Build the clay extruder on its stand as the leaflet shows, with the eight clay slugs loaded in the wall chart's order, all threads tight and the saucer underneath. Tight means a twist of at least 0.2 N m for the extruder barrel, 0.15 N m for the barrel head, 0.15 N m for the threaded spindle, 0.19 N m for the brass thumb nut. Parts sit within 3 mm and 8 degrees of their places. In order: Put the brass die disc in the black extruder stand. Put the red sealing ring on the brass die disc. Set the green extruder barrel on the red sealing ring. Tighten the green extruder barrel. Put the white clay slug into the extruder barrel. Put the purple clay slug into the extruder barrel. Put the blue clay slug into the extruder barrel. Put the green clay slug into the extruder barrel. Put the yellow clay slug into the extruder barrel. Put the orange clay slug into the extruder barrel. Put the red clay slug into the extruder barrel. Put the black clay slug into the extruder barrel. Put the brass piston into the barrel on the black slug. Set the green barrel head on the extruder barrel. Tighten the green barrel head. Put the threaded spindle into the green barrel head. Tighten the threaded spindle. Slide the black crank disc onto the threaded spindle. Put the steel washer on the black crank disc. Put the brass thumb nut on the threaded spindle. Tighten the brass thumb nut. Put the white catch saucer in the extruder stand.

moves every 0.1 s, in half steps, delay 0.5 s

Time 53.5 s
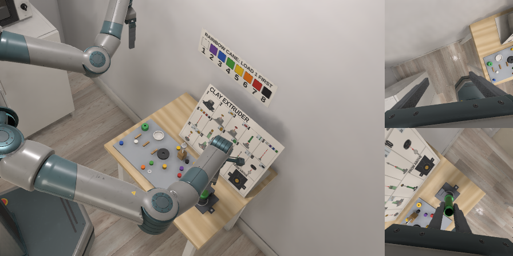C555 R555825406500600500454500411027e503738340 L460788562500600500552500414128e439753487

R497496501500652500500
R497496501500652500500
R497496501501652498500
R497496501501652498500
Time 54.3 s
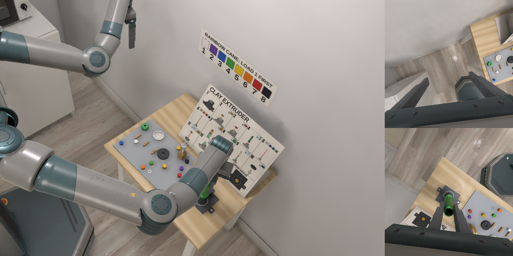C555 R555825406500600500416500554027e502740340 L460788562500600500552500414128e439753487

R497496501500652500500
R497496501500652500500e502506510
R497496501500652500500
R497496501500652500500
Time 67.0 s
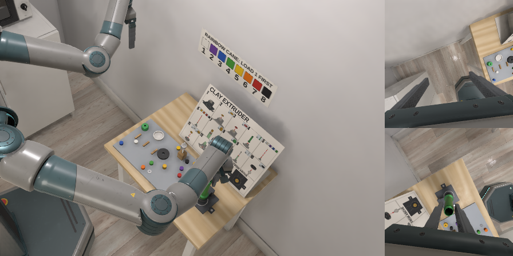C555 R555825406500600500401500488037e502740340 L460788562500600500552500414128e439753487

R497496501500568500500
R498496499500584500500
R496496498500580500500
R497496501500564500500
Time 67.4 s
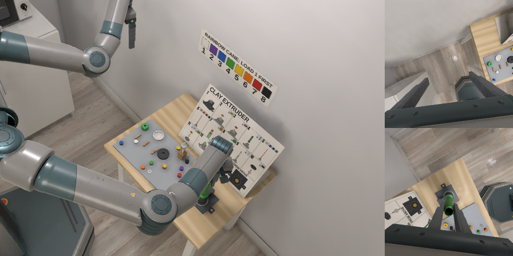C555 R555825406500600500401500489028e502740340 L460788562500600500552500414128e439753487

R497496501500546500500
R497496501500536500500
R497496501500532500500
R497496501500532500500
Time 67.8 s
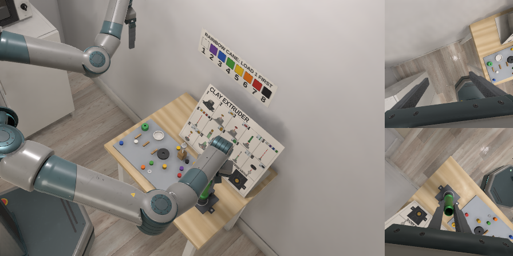C555 R555825406500600500402500522028e502740340 L460788562500600500552500414128e439753487

R497496501500540500500
R497496501500558500500
R497498501500576500500
R496498500500586500500
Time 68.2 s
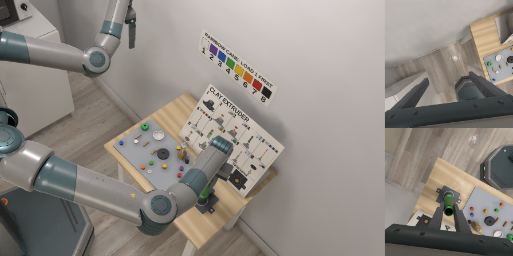C555 R555825406500600500413500549028e502741340 L460788562500600500552500414128e439753487

R496498500500590500500
R496498500500592500500
R497496501500498500500
R497496501500468500500
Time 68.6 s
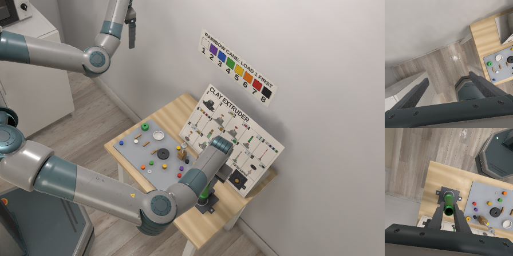C555 R555825406500600500426500567027e502741340 L460788562500600500552500414128e439753487

hold
hold
hold
R497496501500514500500
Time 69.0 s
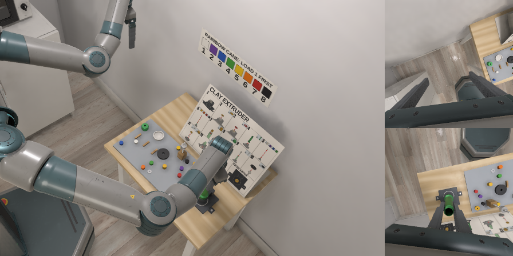C555 R555825406500600500465500594028e502742340 L460788562500600500552500414128e439753487

R497496501500530500500
R497496501500532500500
hold
hold
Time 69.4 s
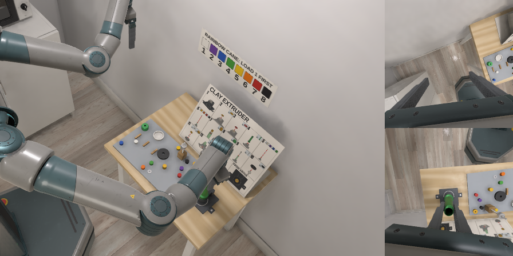C555 R555825406500600500448500586028e502742340 L460788562500600500552500414128e439753487

hold
hold
R497498501500520500500
R497496501500538500500
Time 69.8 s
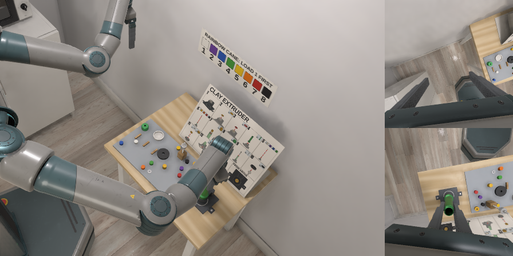C555 R555825406500600500459500591028e502742340 L460788562500600500552500414128e439753487

R497496501500554500500
R497496501501556498500
R497496501501542498500
hold
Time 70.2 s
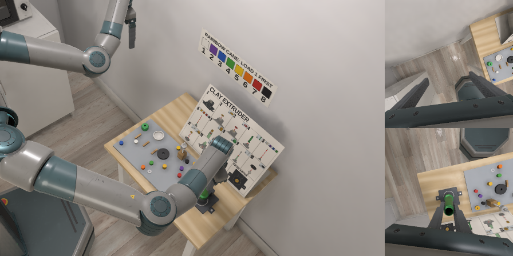C555 R555825406500600500462500593028e502742340 L460788562500600500552500414128e439753487

hold
hold
hold
hold
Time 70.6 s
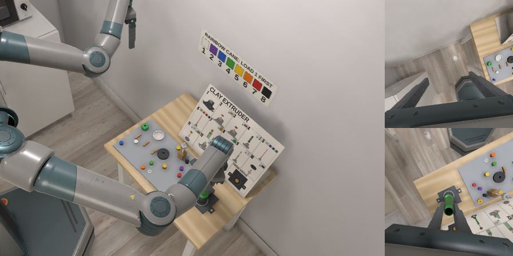C555 R555825406501600500489500599028e502743340 L460788562500600500552500414128e439753487

R496498500500522500500
R496498500500542500500
R496498500500560500500
R497498501500564500500
R497496501500548500500
R497498501500528500500
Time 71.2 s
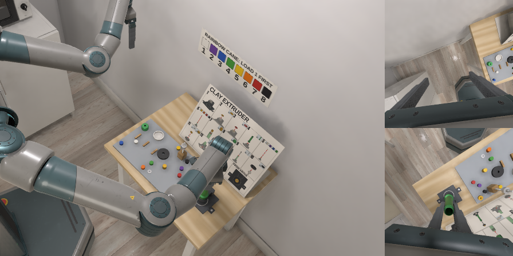C555 R555825406501600500493500600027e502743340 L460788562500600500552500414128e439753487

hold
hold
R497496501500502500500
hold
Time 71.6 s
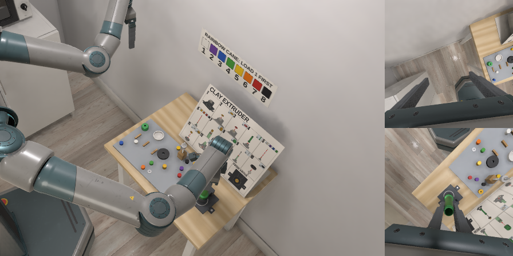C555 R555825406500600500522500597028e502744340 L460788562500600500552500414128e439753487

R497496501500514500500
R497496501500538500500
R497496501500548500500
R496498503500538500500
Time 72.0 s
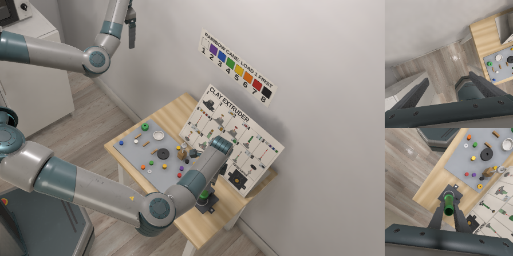C555 R555825406500600500530500595028e501744340 L460788562500600500552500414128e439753487

hold
R497496501
hold
hold
R497496501500516500500
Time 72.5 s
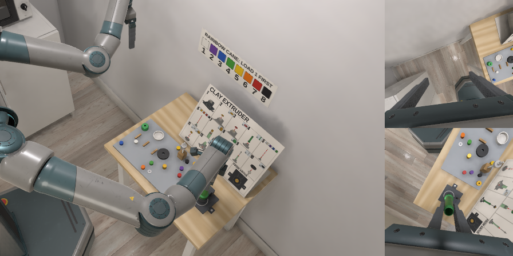C555 R555825406500600500546500589027e501744340 L460788562500600500552500414128e439753487

R497496501500530500500
R497496501500544500500
R497498501500548500500
R497498501498536499500
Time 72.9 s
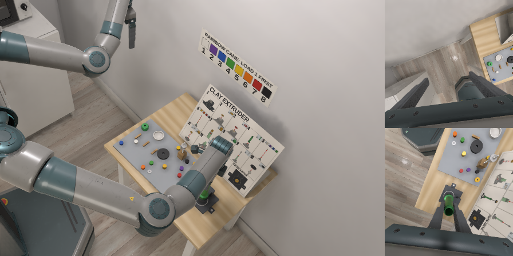C555 R555825406500600500551500586027e501744340 L460788562500600500552500414128e439753487

hold
hold
R497498501500504500500
hold
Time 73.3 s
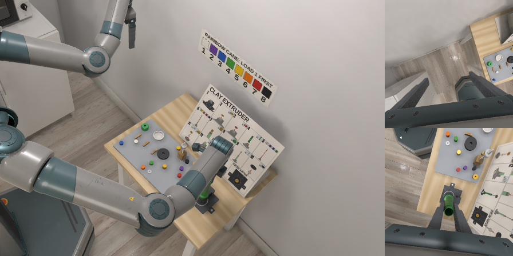C555 R555825406500600500566500576028e501745340 L460788562500600500552500414128e439753487

hold
R497496501500520500500
R497496501500540500500
R497496501500556500500e503498508
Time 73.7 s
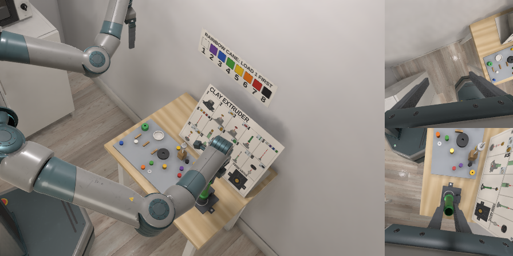C555 R555825406500600500572500569028e501745340 L460788562500600500552500414128e439753487

R497498501500560500500
R496498503500544500500
hold
hold
hold
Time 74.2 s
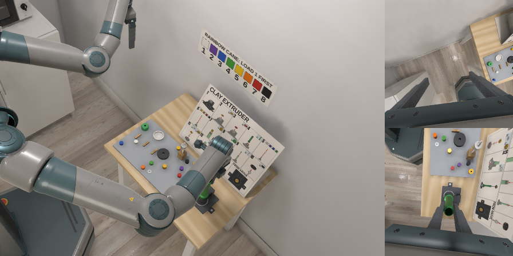C555 R555825406500600500577500564028e501745340 L460788562500600500552500414128e439753487

hold
hold
R497496501500520500500
R497496501500536500500
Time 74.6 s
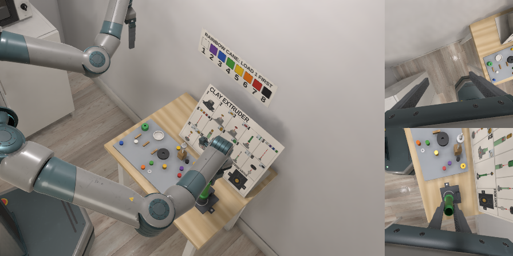C555 R555825406500600500591500542027e501745340 L460788562500600500552500414128e439753487

R497496501500536500500
hold
hold
hold
hold
